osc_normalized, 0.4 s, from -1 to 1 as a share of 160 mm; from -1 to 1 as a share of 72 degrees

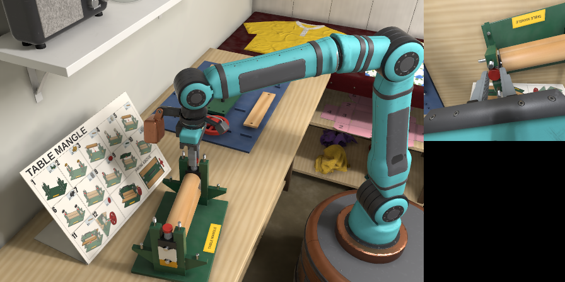R 632 371 181, 0 0 -100, -12 99 0, 23. Base. Camera 299 1205 934, 25 -75 -61, -94 -33 1

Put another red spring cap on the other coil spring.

[-0.003, 0.000, 0.008, 0.000, 0.000, 0.000, 0.33, 0.000, 0.000, 0.000]
